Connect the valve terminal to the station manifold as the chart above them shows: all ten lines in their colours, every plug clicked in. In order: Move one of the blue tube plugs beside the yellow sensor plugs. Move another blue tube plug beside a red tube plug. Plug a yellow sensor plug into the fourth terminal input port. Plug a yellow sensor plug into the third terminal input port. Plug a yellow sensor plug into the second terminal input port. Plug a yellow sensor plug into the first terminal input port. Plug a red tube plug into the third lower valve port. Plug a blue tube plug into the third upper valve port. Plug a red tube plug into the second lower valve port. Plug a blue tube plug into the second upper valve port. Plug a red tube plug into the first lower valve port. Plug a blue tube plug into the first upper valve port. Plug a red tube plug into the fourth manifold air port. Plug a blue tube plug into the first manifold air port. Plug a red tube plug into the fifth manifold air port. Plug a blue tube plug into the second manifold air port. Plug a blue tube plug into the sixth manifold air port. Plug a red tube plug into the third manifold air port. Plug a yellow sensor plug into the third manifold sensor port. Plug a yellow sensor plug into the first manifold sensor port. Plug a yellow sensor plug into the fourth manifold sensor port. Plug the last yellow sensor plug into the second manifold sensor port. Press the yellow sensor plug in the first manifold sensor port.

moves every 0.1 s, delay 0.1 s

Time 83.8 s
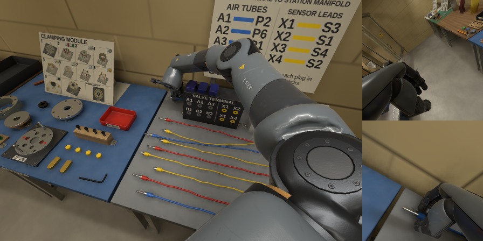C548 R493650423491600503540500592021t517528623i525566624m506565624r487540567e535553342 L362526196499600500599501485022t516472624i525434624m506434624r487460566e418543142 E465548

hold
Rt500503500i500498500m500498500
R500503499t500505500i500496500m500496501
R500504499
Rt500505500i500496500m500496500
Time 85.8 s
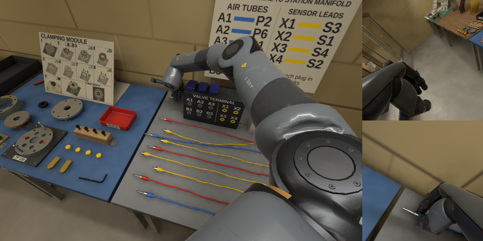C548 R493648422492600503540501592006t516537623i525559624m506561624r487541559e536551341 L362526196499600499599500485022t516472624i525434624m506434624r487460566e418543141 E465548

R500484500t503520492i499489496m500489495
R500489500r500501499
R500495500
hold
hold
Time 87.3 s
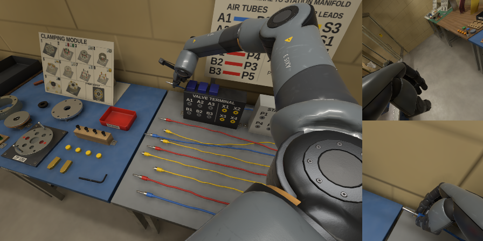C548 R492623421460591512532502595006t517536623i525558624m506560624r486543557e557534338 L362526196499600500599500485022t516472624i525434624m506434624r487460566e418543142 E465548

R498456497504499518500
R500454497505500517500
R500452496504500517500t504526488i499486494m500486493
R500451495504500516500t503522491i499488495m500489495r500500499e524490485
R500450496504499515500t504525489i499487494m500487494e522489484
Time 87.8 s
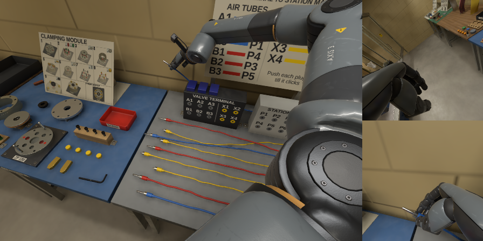C548 R490596420434573519531503595006t517536623i525558625m506560624r486543557e572528329 L362526196499600499599500485022t516472624i525434624m506434624r487460566e418543142 E465548

R501451496504499515500t504524490i499488495m500488494
R501451497504500514500t504525490i499487495m500487494
R501451498503500513500t503524490m500488494
R501449498503500512500t503521492i499489496m500489495
R501449499503500511500t503522491i499488495
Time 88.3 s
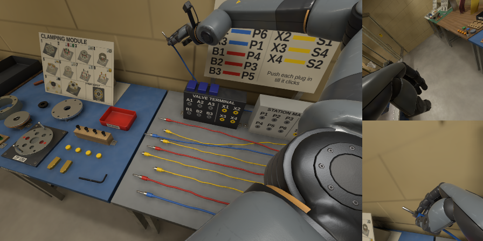C548 R490569419418553523530504595007t517536623i525559624m506560624r486543556e582526322 L362526196499600499599500485022t516472624i525434624m506434624r487460566e418543142 E465548

R500449498502499510500t503520492i499489496
R500450498502499508500
R501449498502500507500t503523490i499487495m500488494
R500449498502500507500t503522491i499488495m500489495
R500448498502500506500
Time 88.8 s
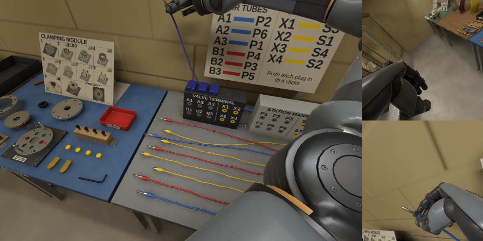C548 R490541418411539525529505596007t517536623i525559624m506560624r486543556e586524318 L362526196499600499599500485022t516472624i525434624m506434624r487460566e418543142 E465548

R500449498501500505500
R499448497501500505500t503520492i499489496
R499449497502500505500t503523490i499487495m500488494
R500451497502500506500t503522491i499488495e496491499
R502454496501500506500t503520492i499489496m500489495
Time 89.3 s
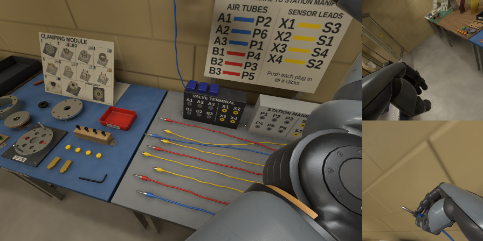C548 R490513417408530526528505596007t517536623i525559624m506560624r486543556e585521317 L362526196499600500599500485022t516472624i525434624m506434624r487460566e418543142 E465548

R503456495501500505500
R505464494501500505500t503522492i499488496
R506468493502500505500t502521492i499489496
R507471492502500505500
R508475491502500505500
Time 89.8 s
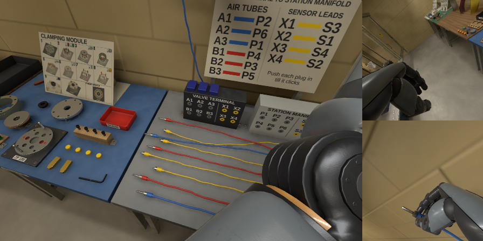C548 R492493413406521526528505596007t517536623i525559624m506560624r486543556e585519316 L362526196499600499599500485022t516472624i525434624m506434624r487460566e418543142 E465548

R507476490501500505500
R506477489501500505500
R503477488501500504500
R501480489501500504500
R500483490501500504500
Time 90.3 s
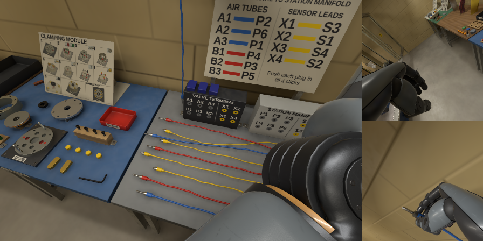C548 R495481407404512527527505596007t517536623i525559624m506560624r486543556e586519315 L362526196499600500599500485022t516472624i525434624m506434624r487460566e418543142 E465548

R499486491501500503500
R499490494
R499493496500500501500
hold
hold
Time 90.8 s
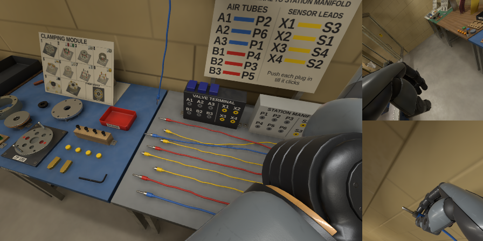C548 R494476404404509527527506596007t517536623i525559624m506560624r486543556e586518314 L362526196499600500599500485022t516472624i525434624m506434624r487460566e418543142 E465548

hold
R500500497
R499500494
R498499491501499500500
R496499487
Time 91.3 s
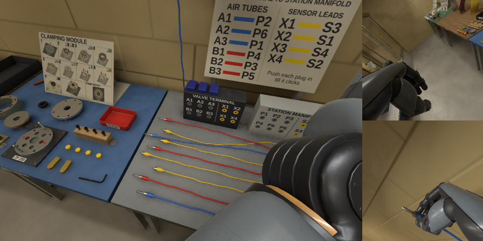C548 R494476402404509526527505596007t517536623i525559624m506560624r486543556e587518314 L362526196499600499599500485022t516472624i525434624m506434624r487460566e418543142 E465548

R496499484500499500500
R495499482
R494499479500498500500
R493499475
R492499473500498500500
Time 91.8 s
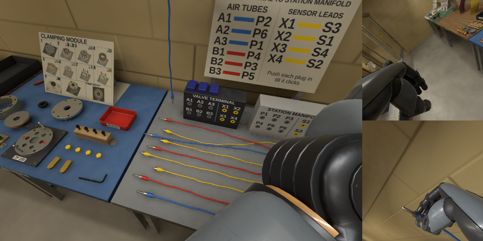C548 R491475392403509524525505597007t517536623i525559624m506560624r486543556e590519311 L362526196499600499599500485022t516472624i525434624m506434624r487460566e418543142 E465548

R492498473
R492498472500498500500
R492499472499498500500
R493499472499498500500
R492499472500498500500t503522491i499488495r500500501
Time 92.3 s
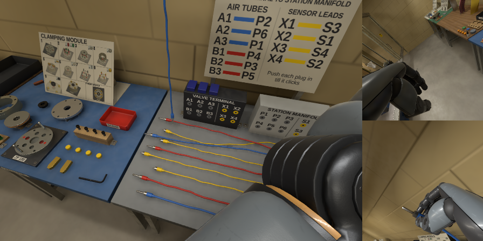C548 R487475377403509522522506597007t517536623i525559624m506560624r486543556e592520308 L362526196499600499599500485022t516472624i525434624m506434624r487460566e418543142 E465548

R492498473
R493499475500498500500t503520492i499489495
R494499477i499489496
R495499480
R495499484500499500500
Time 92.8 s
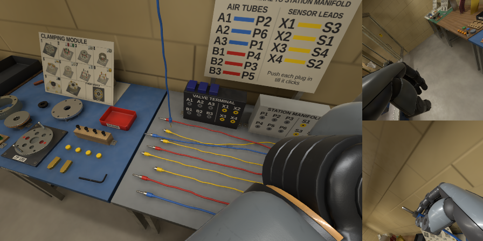C548 R483474364402508520520505598007t517535623i525559624m506560624r486543557e594521307 L362526196499600499599500485022t516472624i525434624m506434624r487460566e418543142 E465548

R496499487
R497499490500499499500
R498500493
R499500496500499500500
hold
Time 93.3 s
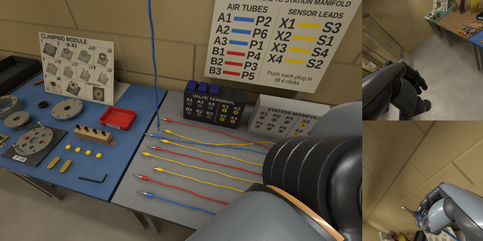C548 R482474359402509518519505598007t517535623i525559624m506560624r486543557e594521307 L362526196499600500599500485022t516472624i525434624m506434624r487460566e418543142 E465548

hold
hold
hold
hold
hold
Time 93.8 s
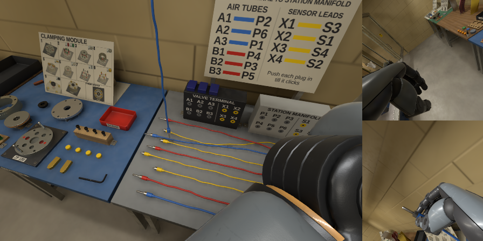C548 R482474359402509518519505598007t517535623i525559624m506560624r486543557e594521307 L362526196499600500599500485022t516472624i525434624m506434624r487460566e418543142 E465548

hold
hold
hold
hold
hold
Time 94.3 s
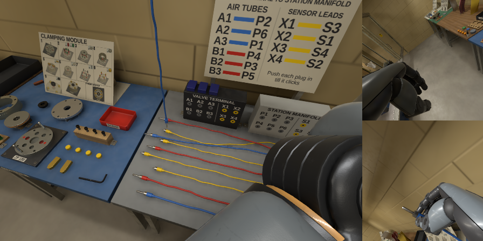C548 R482474359402509518519505598007t517535623i525559624m506560624r486543557e594521307 L362526196499600500599500485022t516472624i525434624m506434624r487460566e418543142 E465548

hold
hold
B499500496
B496500487
B492500474
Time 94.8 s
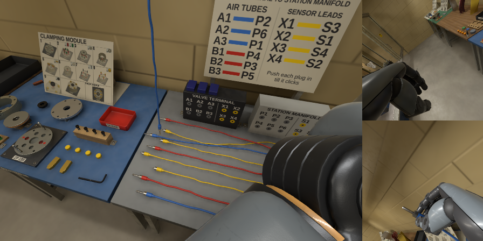C548 R482474359402509518519505598007t517535623i525559624m506560624r486543557e594520306 L362526196500600499599500485022t516472624i525434624m506434624r487460566e419543141 E465548

B488500460
R504499498 L502499500 B484501449
R504499499 B481501439
B478501432
B477502428
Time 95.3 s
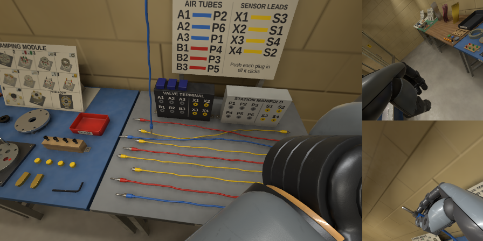C548 R482474359402509518519505598007t517535623i525559624m506560624r486543557e594521306 L362526197499600499599500485022t516472624i525434624m506434624r487460566e418542141 E465548

L500500499 B476502423
R501499499500501500500 L500500500 B475502423
B475502425
B477502429
L500500499 B479501434
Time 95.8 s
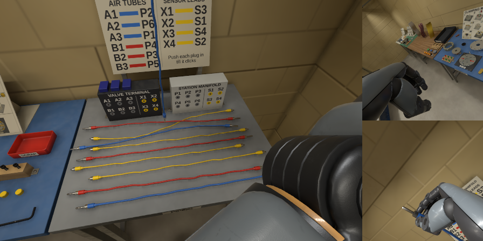C548 R482474359402509519519505598007t517535623i525558624m506560624r486543557e593521307 L362526197499600499599501485022t516472624i525434624m506434624r487460566e418542142 E465548

R498500500 B481501443
B484501452
R497500500 B488501462
L499500499 B492501475
B496500489
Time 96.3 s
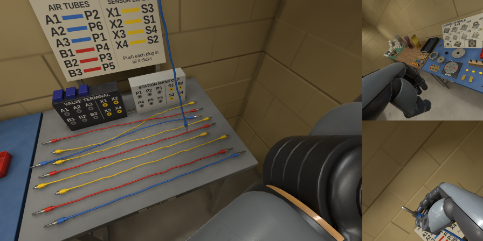C548 R482474359402509519519505598007t517535623i525559624m506560624r486543557e593521307 L362526197499600499599501485022t516472624i525434624m506434624r487460566e418542142 E465548

R497501501500499500500 L499501499
hold
hold
hold
Rt502520492
